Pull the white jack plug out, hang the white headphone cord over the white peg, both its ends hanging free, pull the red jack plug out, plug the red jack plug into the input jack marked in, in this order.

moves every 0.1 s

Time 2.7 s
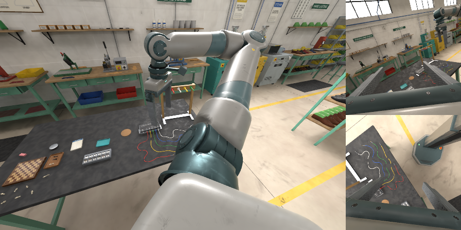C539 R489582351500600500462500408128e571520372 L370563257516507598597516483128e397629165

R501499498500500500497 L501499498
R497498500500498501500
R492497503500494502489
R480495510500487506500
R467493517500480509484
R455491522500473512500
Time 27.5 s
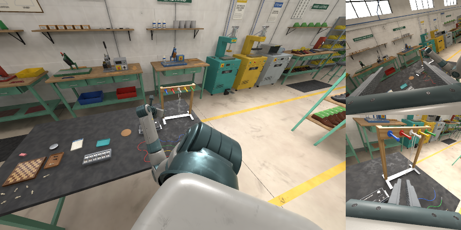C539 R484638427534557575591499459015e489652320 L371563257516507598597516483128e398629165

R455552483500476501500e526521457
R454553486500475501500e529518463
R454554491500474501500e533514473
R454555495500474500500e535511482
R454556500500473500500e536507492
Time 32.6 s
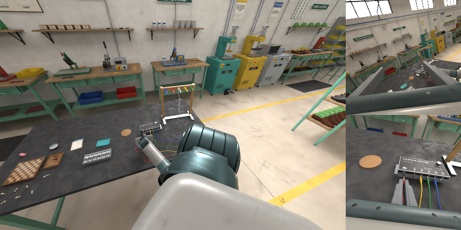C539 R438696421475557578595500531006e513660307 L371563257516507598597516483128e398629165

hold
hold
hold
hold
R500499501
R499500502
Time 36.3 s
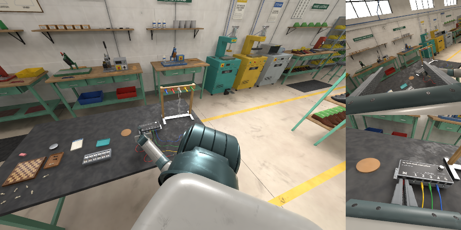C539 R435696426475558578595500531011e511658312 L371563257516507598597516483128e398629165

hold
hold
hold
R501498500
R501494498
R502487496501500500503
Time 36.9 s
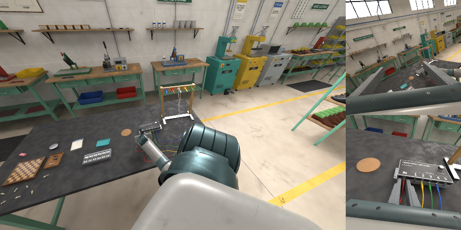C539 R436696426475558578595500531016e511658312 L371563257516507598597516483128e398629165

R503476492
R505464489500500500528
R505453487e504501499
R505447487500500500513e502500500
R504447489e503498507
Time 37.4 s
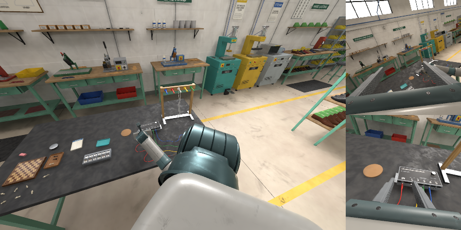C539 R437681422475558578595500531060e514659311 L371563257516507598597516483128e397629165

R504453490e510496516
R504464493
R503477495
R502487498
hold
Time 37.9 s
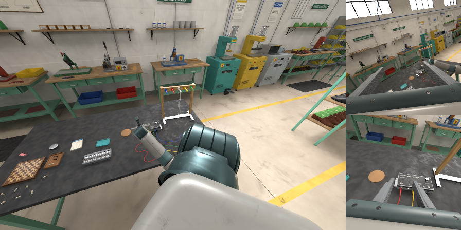C539 R438667419475558578595499531060e516658316 L371563257516507598597516483128e397629165

hold
hold
hold
hold
hold
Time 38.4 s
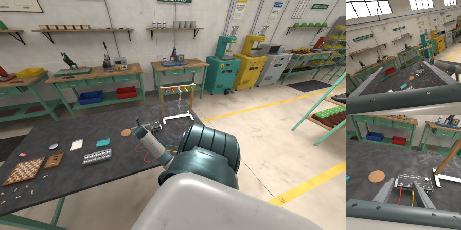C539 R438666419475558578595499531060e516658316 L371563257516507598597516483128e397629165

R501499500
hold
hold
hold
hold
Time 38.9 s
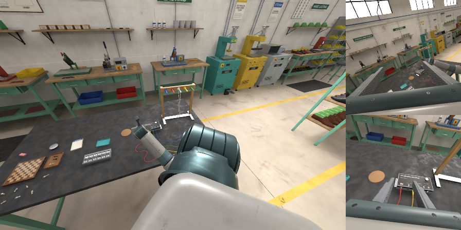C539 R438666419475558578595499531060e516658316 L371563257516507598597516483128e397629165

done
